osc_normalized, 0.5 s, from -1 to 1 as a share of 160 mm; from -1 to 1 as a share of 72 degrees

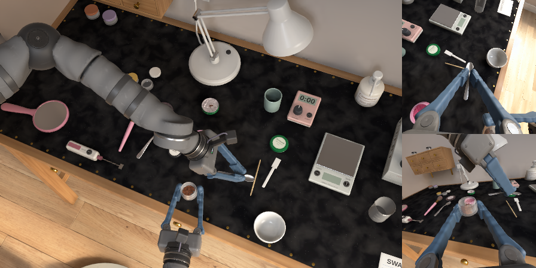R 532 13 98, 64 76 -14, 77 -64 0, 36. L 662 -20 108, 44 -40 -80, -67 -74 0, 3. Camera 420 -359 1140, 19 42 -89, 85 -53 -7

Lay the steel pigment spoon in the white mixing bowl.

[0.000, 0.000, 0.000, 0.000, 0.000, 0.000, 0.57, -0.072, -0.512, 0.041, 0.052, 0.062, -0.024, 1.00]
